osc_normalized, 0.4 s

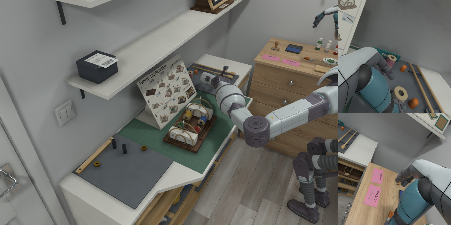R 432 -369 361, 0 0 -100, 100 0 0, 119, tips 21 -14 152, 30 130 154, 6 130 155. L 841 274 74, 33 -78 -53, -92 -39 0, 38, tips 21 -18 153, 21 -98 155, 9 -55 93. Base. Camera -103 1552 1034, 57 -53 -63, -69 -72 -1

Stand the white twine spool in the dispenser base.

[0.000, 0.000, 0.000, 0.000, 0.000, 0.000, -1.00, 0.000, 0.000, 0.000, 0.000, 0.000, 0.000, 0.000, 0.000, 0.000, 0.006, -0.005, -0.015, 0.000, 0.000, 0.000, 0.35, 0.000, 0.000, 0.000, 0.000, 0.000, 0.000, 0.000, 0.000, 0.000, 0.000, 0.000, 0.000]
